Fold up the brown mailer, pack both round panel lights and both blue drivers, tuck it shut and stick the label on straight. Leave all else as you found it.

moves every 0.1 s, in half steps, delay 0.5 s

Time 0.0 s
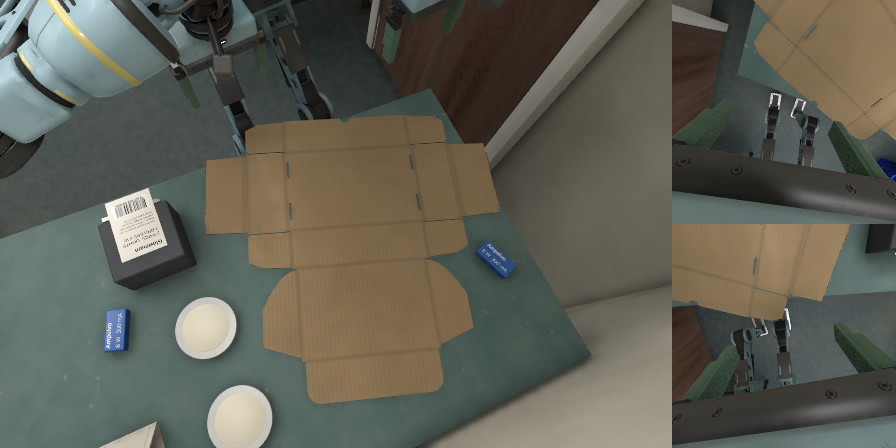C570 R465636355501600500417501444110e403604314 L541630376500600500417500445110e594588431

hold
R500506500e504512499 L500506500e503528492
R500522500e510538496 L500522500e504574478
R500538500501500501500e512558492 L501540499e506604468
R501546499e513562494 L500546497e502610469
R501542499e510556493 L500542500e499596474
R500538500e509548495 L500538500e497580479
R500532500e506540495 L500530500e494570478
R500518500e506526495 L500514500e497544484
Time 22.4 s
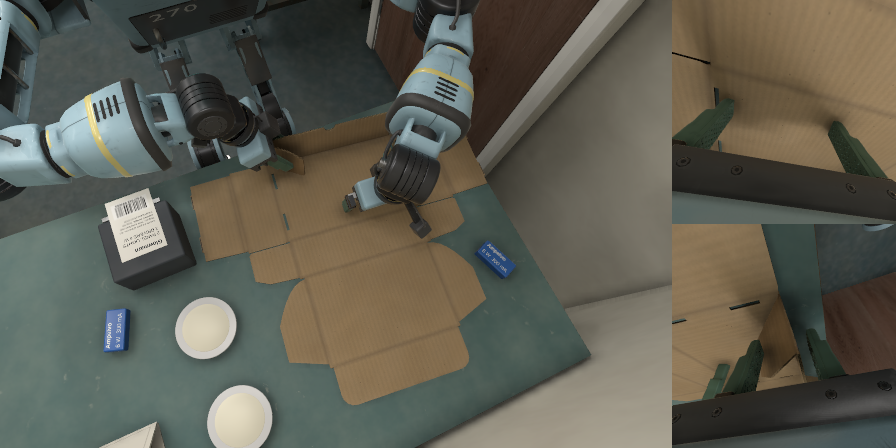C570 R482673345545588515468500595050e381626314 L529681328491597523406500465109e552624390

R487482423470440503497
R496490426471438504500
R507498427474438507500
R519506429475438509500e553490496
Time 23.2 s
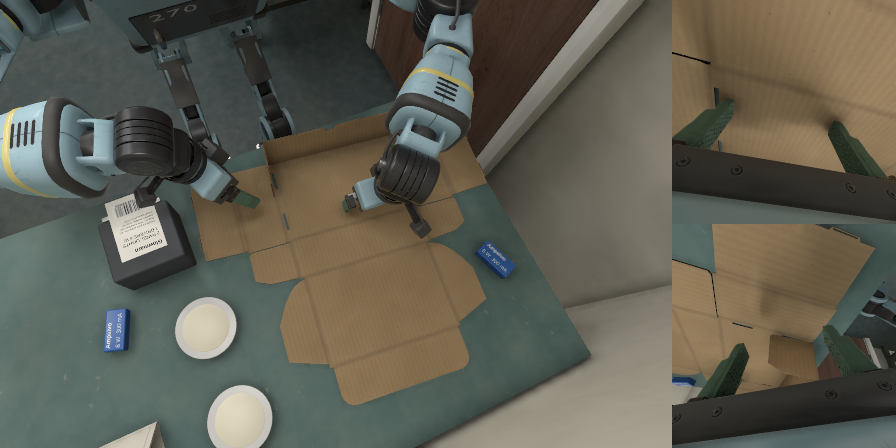C570 R467666319532594513418521553087e372621314 L529681328491597523406500465109e552624390

R532526434479440513500
R526550448484454509500
R518574463488470505500
R508570479494484503500
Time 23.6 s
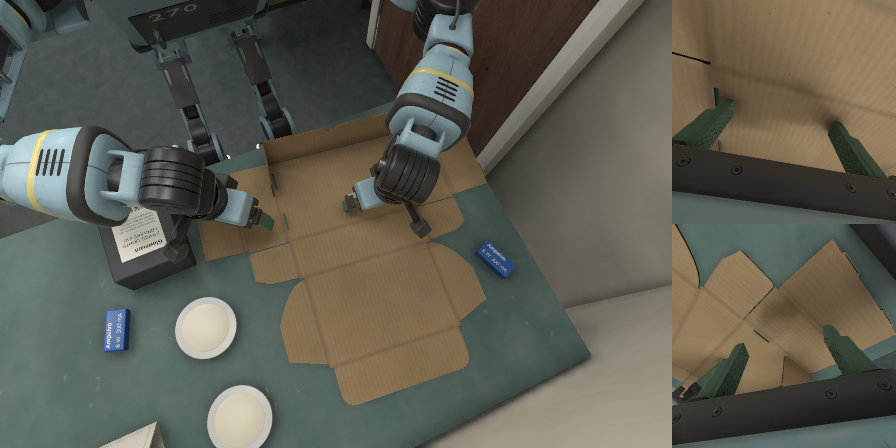C570 R473668305518598510402518506087e387620314 L529681328491597523406500465109e552624390

R505550493
R503526497
hold
hold
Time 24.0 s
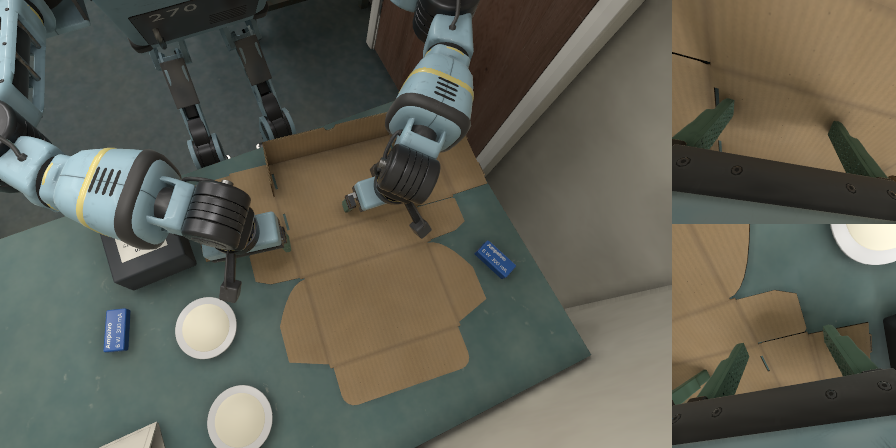C570 R478676295509599504404510472087e400623316 L529681328491597523406500465109e552624389

hold
R521516505
R537512515503502497500
R543510518503500495497
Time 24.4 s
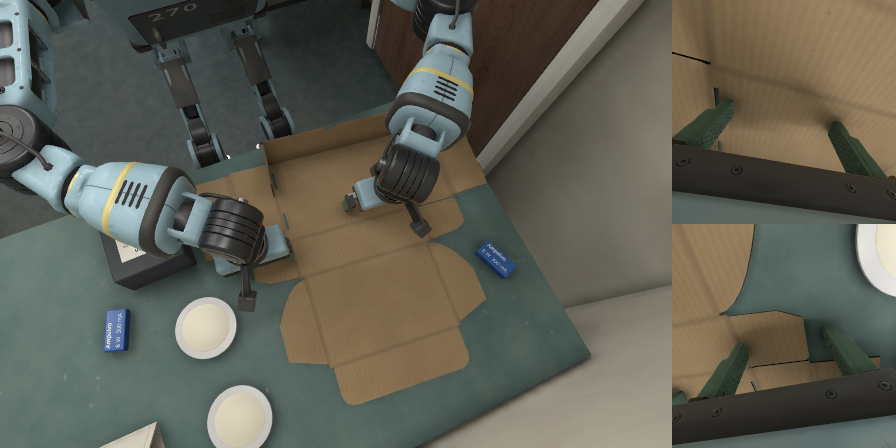C570 R478682293507600502406508468087e401625316 L529681328491597523406500465109e552624389

R533510513
hold
R518506505503500492500
R518502505
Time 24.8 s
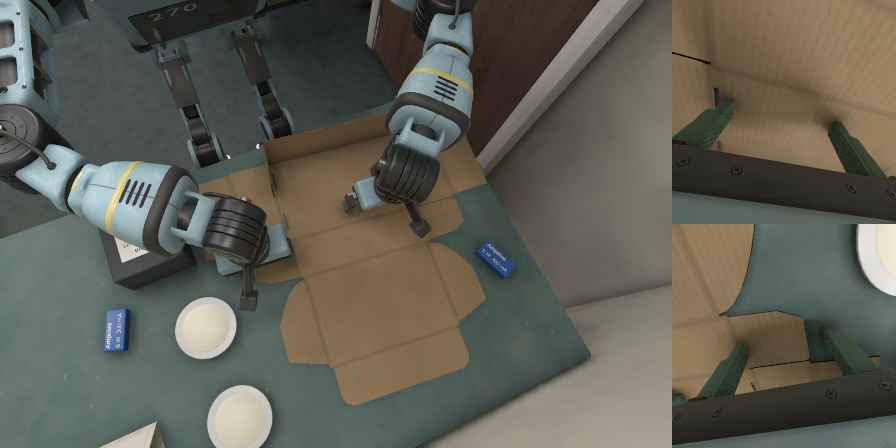C570 R481682294505600502405506469088e405625317 L529681328491597523406500465109e552624390

R518498505505498490500
R518488505505498488500
R519476507505500485500
R522464507507500481500
